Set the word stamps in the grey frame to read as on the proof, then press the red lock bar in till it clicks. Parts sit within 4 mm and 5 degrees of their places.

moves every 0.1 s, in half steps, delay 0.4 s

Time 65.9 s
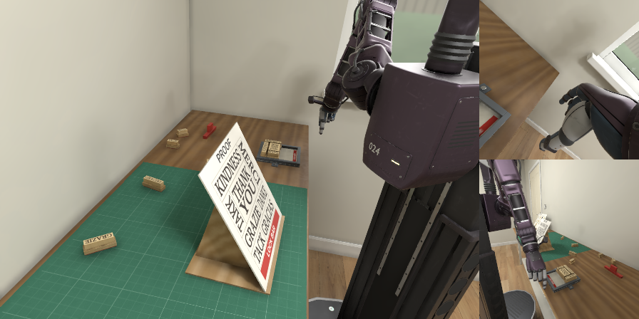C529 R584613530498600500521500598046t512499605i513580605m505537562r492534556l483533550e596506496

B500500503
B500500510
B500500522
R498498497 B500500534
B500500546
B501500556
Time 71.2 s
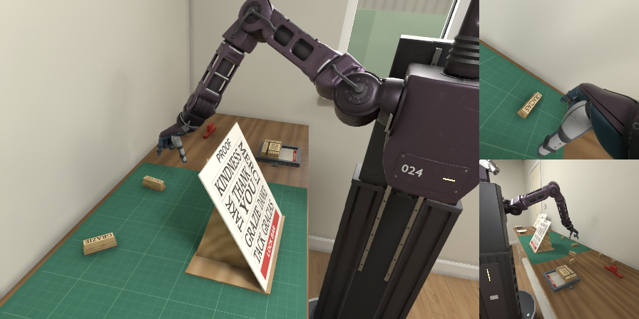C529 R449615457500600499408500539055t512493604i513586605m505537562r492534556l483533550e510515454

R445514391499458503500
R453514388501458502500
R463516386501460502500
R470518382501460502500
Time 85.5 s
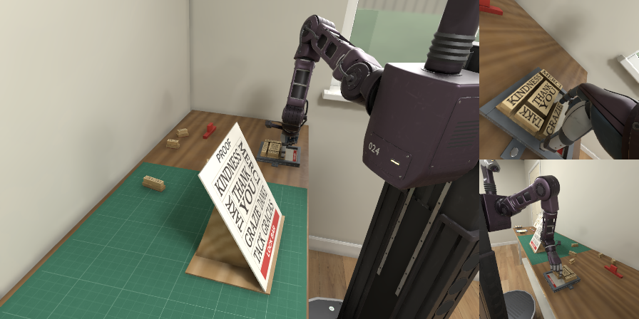C529 R548631511499600499522501598047t513499605i513580605m505537562r492534556l482533550e559526507

R421488483499482482500t500508500
R401494477498478478500t500504500i500498500
R393496476499476476500i500494499r500500499l500500499e456550502
R408500477498480480500t500502500i500498500r499500500l500500501e457548500
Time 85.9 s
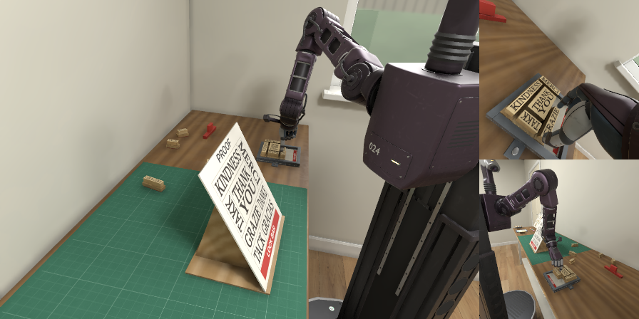C529 R544625511502600499519501598031t513508605i513567605m505537562r492534556l482533550e561521505

R430502482500484485500i500497500l500501500e464540498
R443500485501488487500t500507499i500494499m500500498r500500498l500500499e469536496
R447500487501488487500t500503500i500498500m500500501r501500500l501500500e464528492
R447502487500488489500i500502500m500500501l500500501e453514483
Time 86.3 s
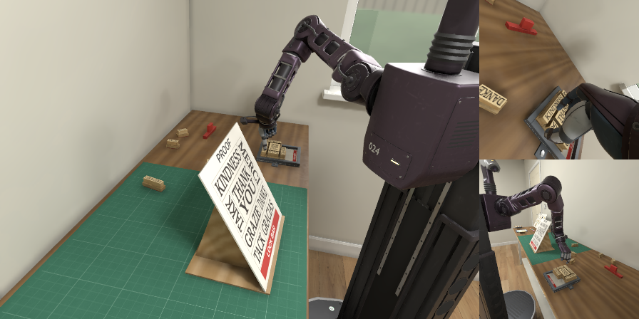C529 R526624507517599499505500600023t512513605i513562605m505537562r492534555l482533549e555527506

R447504487502488490500t500499500r500500501l500500501e446508478
R448506485502488490500e442506472
R455504488501490492500e450502473
R466506488500492494500
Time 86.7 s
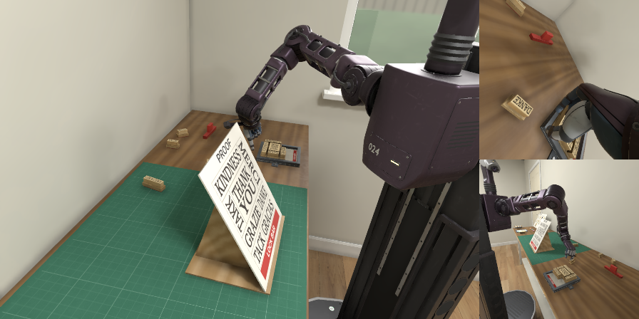C529 R515624505527596501496500600017t513518605i513558605m505537561r492534555l482533549e548534505

R481504492
hold
hold
hold
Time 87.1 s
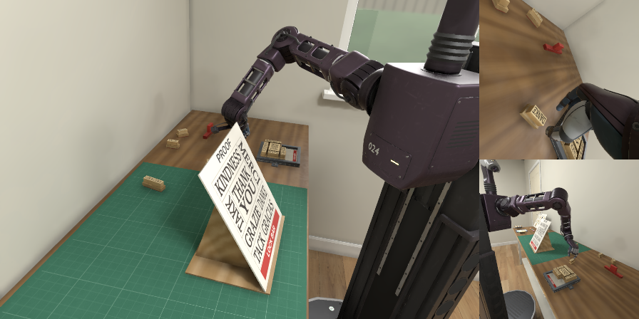C529 R505625503533594504489500599019t512517604i513562605m505537563r492534555l482533550e537535500

hold
hold
hold
R500500500
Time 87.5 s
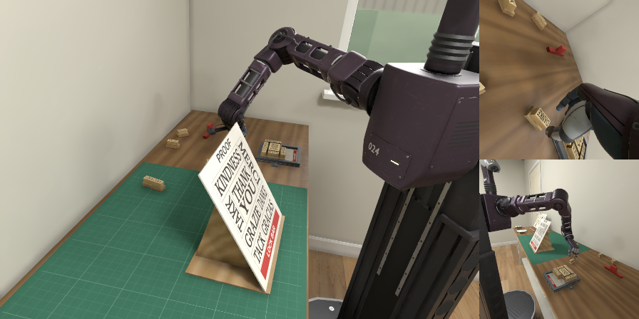C529 R504626502534594504488500599019t512517604i513562605m505537563r492534555l482533550e535536499

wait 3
R503512497e485496489
R503526497t500501500e470494479
R502534496t500506499i500495499m500500499r500500499l500500499e463498474
R499532497t500505500i500496500m499500500r500500501l501500500e462500471
R501524498500500500500i500496500m499500500r500500501l501500500e470500477
R501516498t500499500i500499500m500500501r500500501e479500483
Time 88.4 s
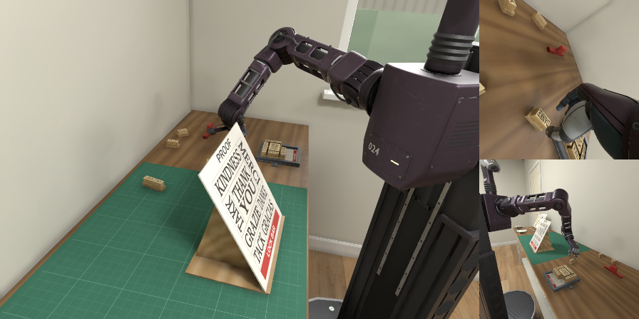C529 R504626502534594504488500599019t512517604i513562605m505537563r492534555l482533550e534536498

R501508498t500504499i500496499m500500499r500500499l500500499
Rt500501500i500498500m501500500r500500499l499500500
Rt500503500i500497500m500500499
Rt500502501m500500501
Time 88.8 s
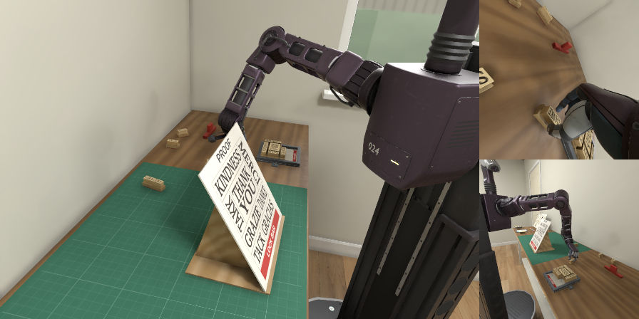C529 R504633502534594504488500599013t513522604i513558605m505537562r492534556l483533550e527535493

Rt500503500i500497500
Rt500504500i500497500l501500500
Rt500505500
Ri500497500
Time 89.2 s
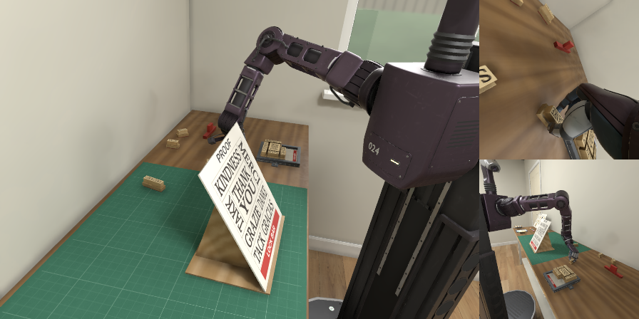C529 R504634502534594504488500599010t513524604i513556605m505536562r492534555l482533550e525535492

Rt500501500i500498500
Rt501504498i501494498m500500498r500500498l500500498
Rm500500497
Rt501507498i501493498r500500497
